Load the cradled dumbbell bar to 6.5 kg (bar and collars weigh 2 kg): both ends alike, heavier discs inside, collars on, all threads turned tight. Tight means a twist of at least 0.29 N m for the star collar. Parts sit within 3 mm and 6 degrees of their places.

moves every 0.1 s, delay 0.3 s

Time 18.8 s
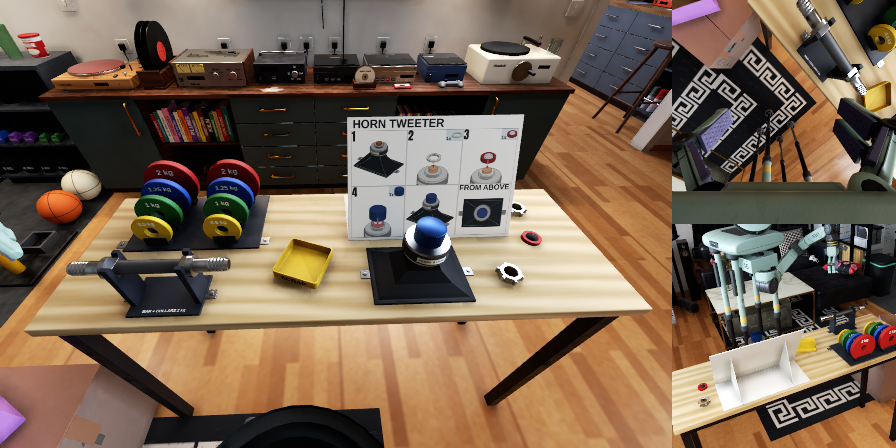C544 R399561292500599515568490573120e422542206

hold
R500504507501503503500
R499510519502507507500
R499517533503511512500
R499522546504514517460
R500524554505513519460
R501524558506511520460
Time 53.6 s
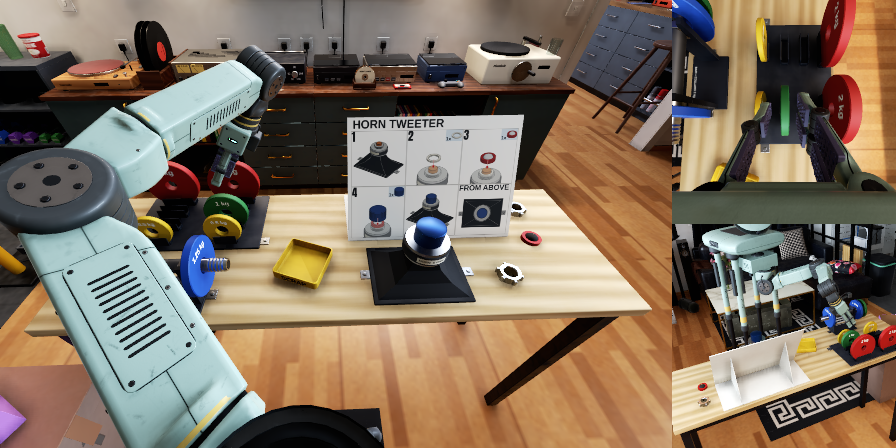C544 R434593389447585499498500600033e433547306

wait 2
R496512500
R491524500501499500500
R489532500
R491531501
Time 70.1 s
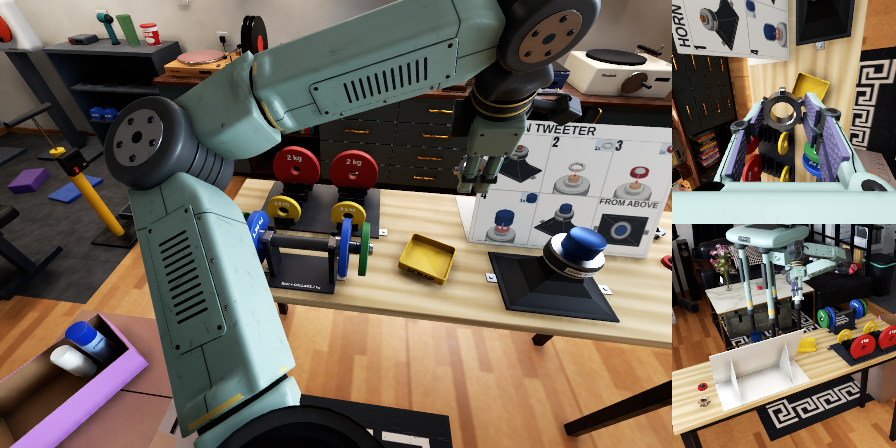C544 R555563348524588540484544412050e460540320

B506531516
B505526514
B504520511
B503515508
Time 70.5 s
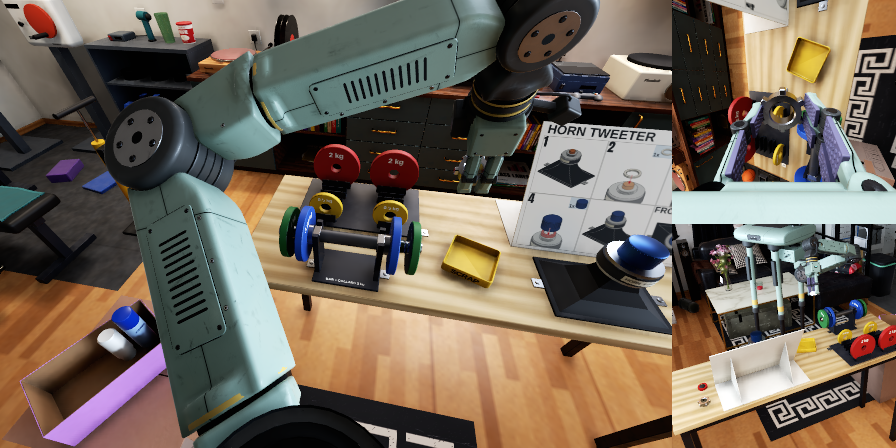C544 R555563348524588540484544412050e459540320

B502510505
B501505502
hold
hold
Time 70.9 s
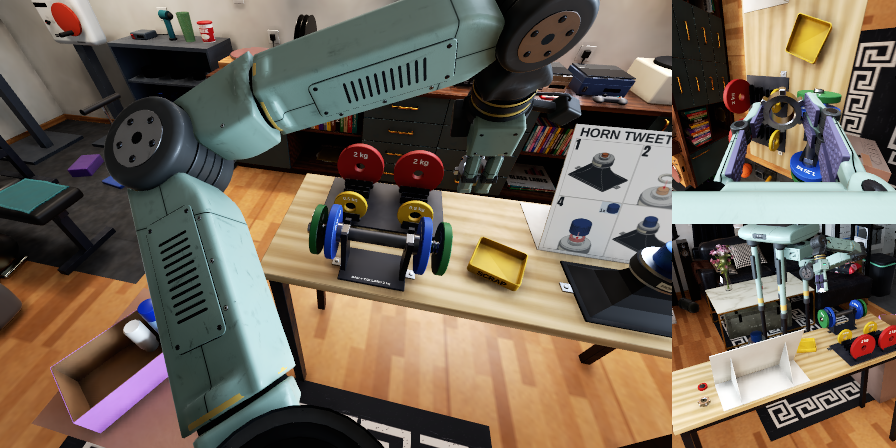C544 R555563348524588540484544412050e457540320

hold
hold
R494506499502505505500
R487513499503510512500
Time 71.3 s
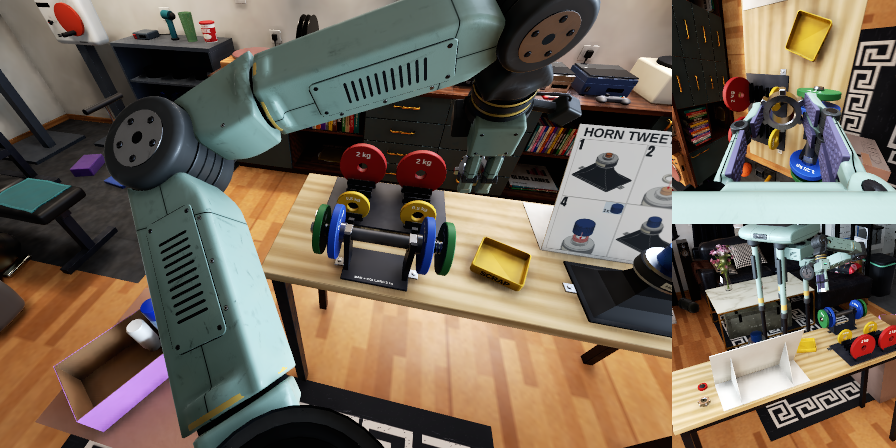C544 R555563348524588540484544412050e456540320

R479522497502515518500
R473527494498518520500
R467531489489517519500
R463531486480513515500
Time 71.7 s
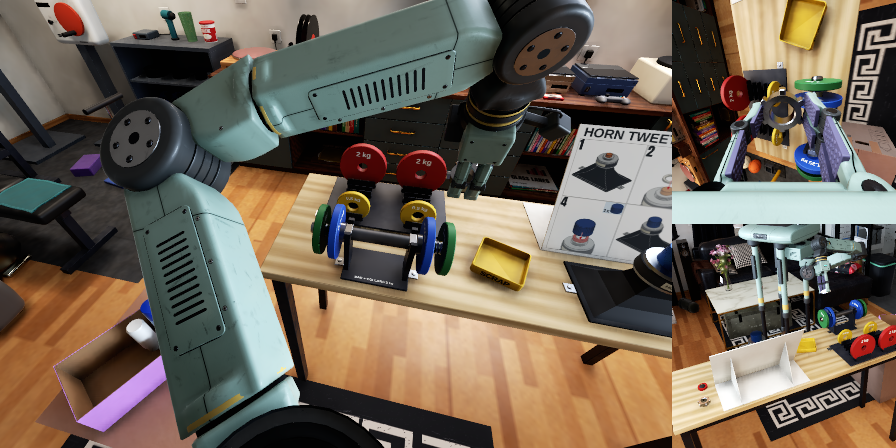C544 R552567348518590540471544415050e455540319

R465528483474508507500
R469522481471502500500e478519494
R474515482470497494500e476516490
R478509485470492490500e474510485
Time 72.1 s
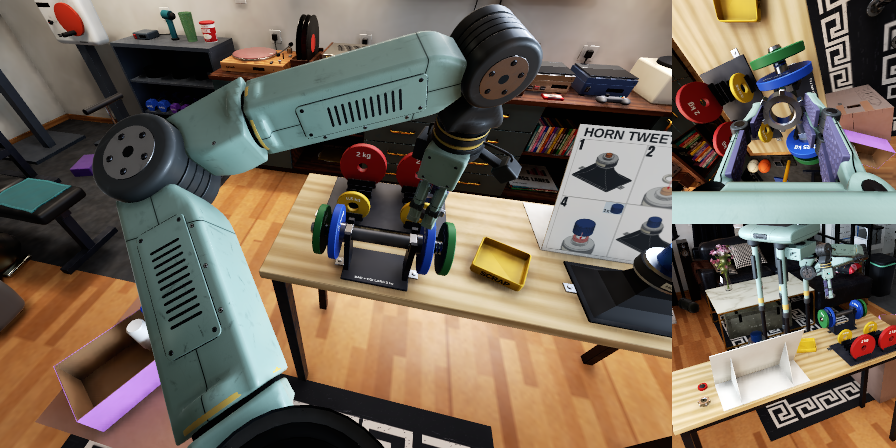C544 R538580343503598520444518419050e451544319

R481505488472489488500e474516486
R483502491473487487500e477525489
R483499494474486487500
R483496497474485488500
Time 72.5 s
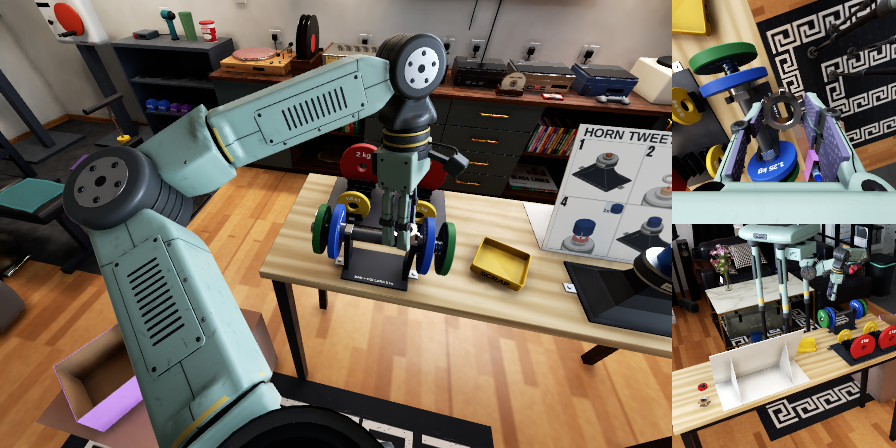C544 R527586336513597479449488415050e441552315

R482493499475485489500
R480491501475486489500
R477489504475485489500
R474487506475485489500
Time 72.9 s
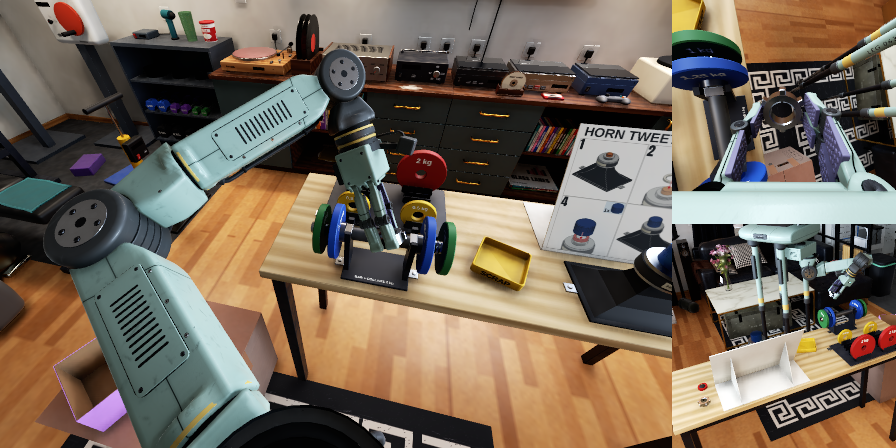C544 R521585334534581453460467414050e432563311

R469486509475484489500e483521481
R465486512476484490500e483517478
R461487516477483490500
R456490521477482489500
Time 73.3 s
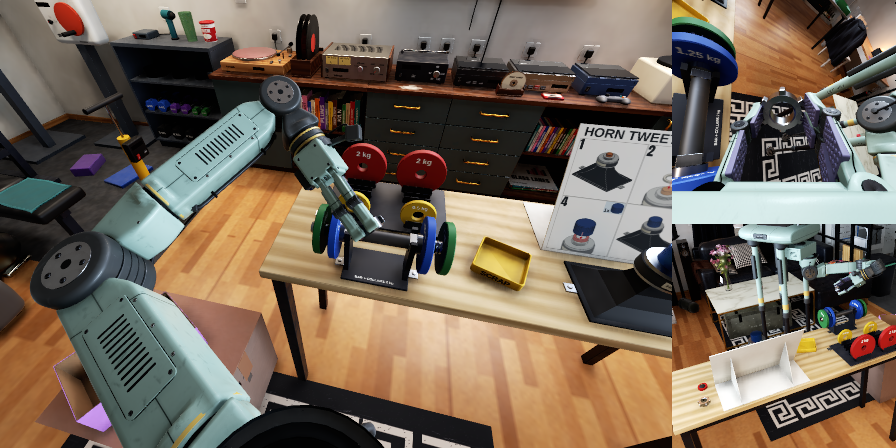C544 R510580336560549437472439425050e425575304

R453496526479480490500
R452504530481479492500
R457518532485479495500e491514479
R466533532488480499500
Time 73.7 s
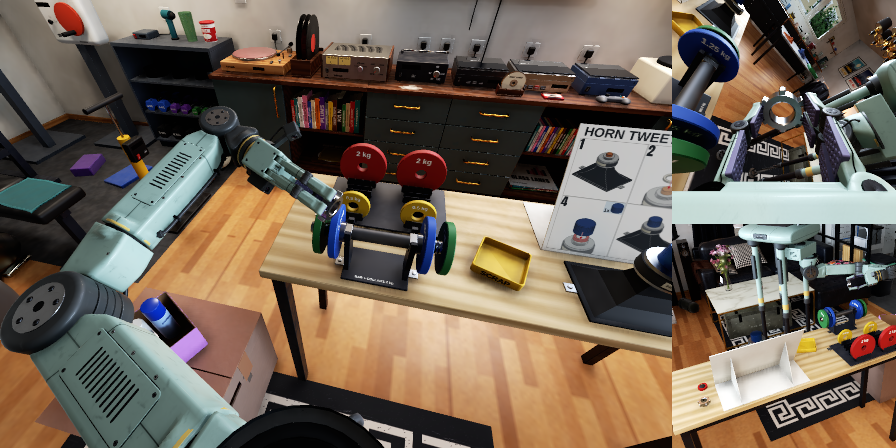C544 R493575344581518444478421443050e418583295

R479546529491483503500
R491554524493488505500
R502554518494493503500
R510548512494496500500e507520505
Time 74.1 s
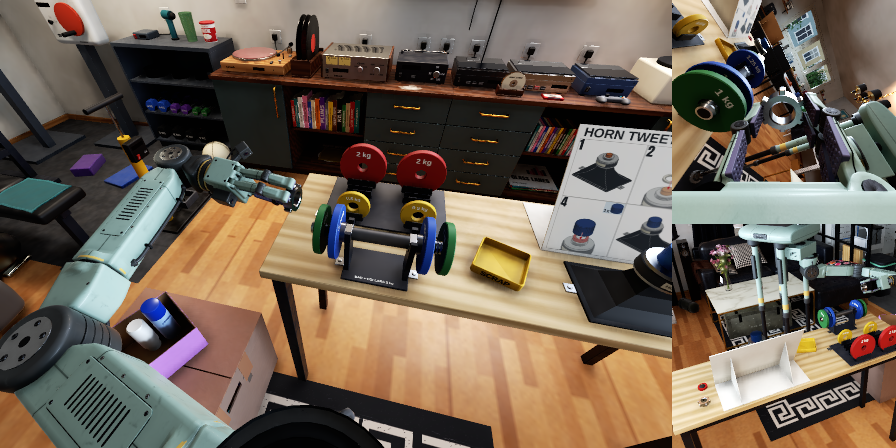C544 R476585357595503469489411457050e414590287

R512536507495498498500
R510523504496500497500
R506511502
hold
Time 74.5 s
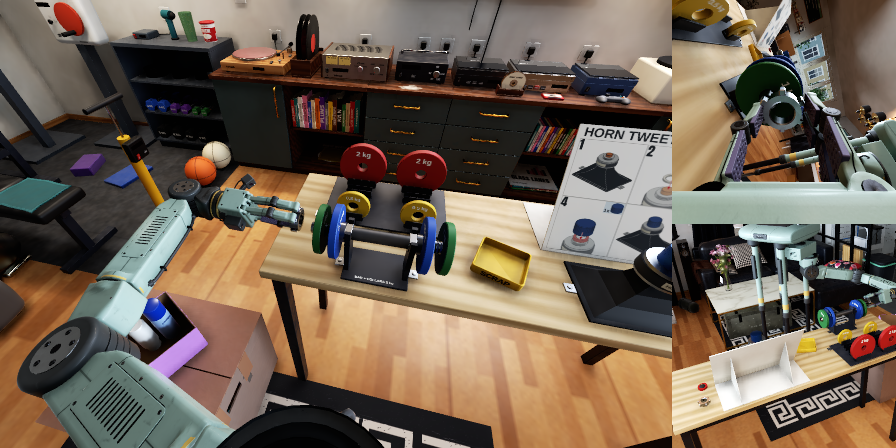C544 R477606364597503478495407465050e416599287

hold
hold
hold
hold
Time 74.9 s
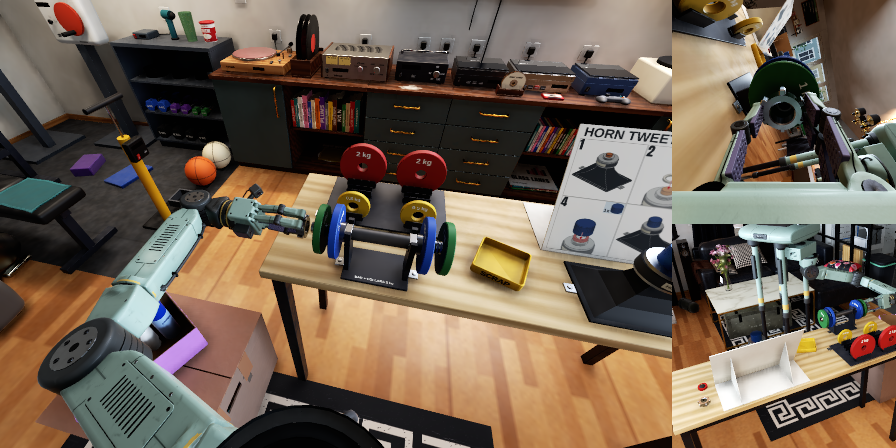C544 R479611365597500477492406467050e418603289

hold
R504499498
R507498497
R508498498
R507499499501499499500
R505500499507499498500
R503500499517500496500
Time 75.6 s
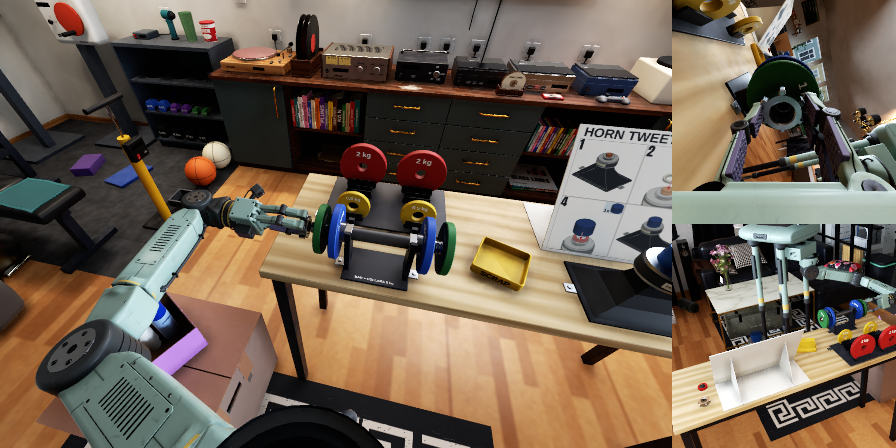C544 R480610364597500477493406467050e418603288

R503500498535500492500
R503501498551500488500e509525498
R503501498559500487500
R503501498560500487500
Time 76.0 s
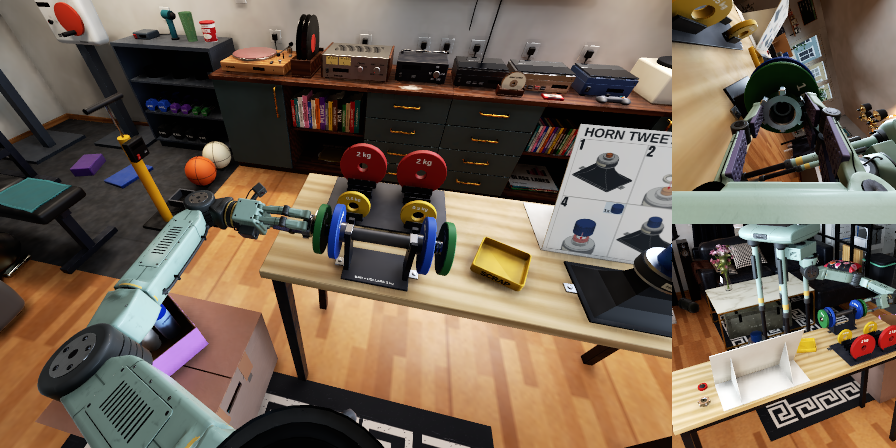C544 R482610364598500478491409460050e418605287

R502501499561500486500
R502501499561500486500e515524502
R502501499560500487500
R502501499559500487500
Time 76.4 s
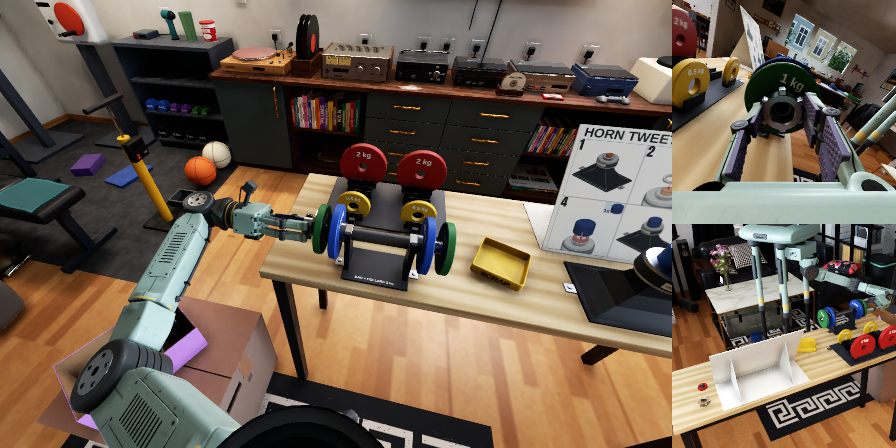C544 R482610364598500478479469407050e423616287

R500501500547500490500
R498501500532500493500
R497500500517500496500
hold
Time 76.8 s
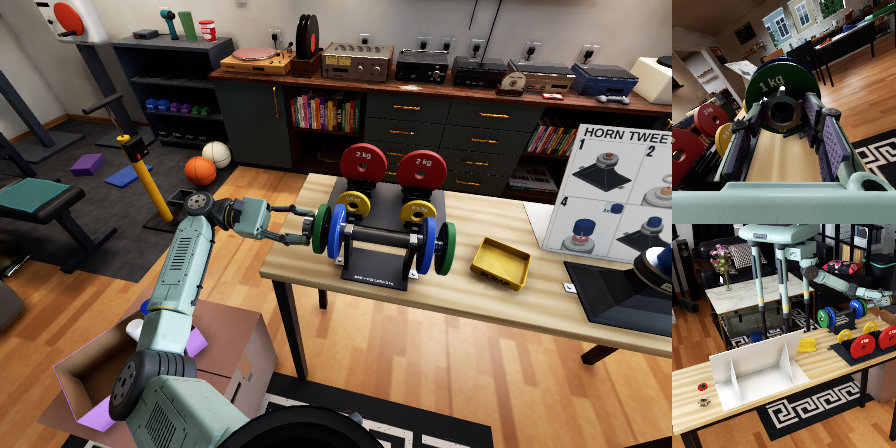C544 R482611364598500478480545413050e429625288

hold
R500500500
hold
hold
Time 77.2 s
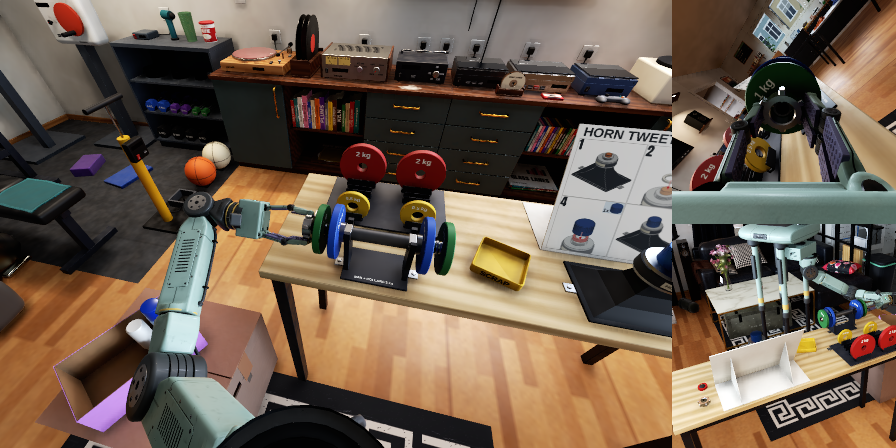C544 R482611364598500478486576437050e431627289

hold
R500500500
hold
hold
hold
R500500500500500500516
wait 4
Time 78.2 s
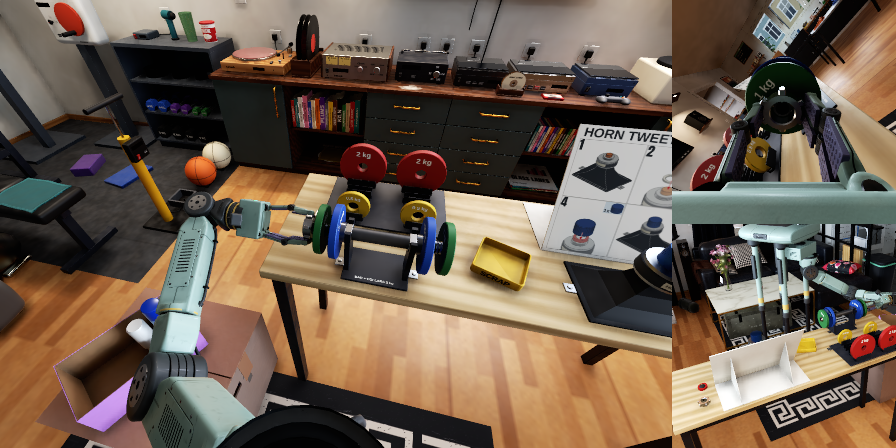C544 R482611364597500478486576437051e431627289

R499497496488500503500
R497492489468500507500
R495486483455500510500
R495480480451500511500e477483480
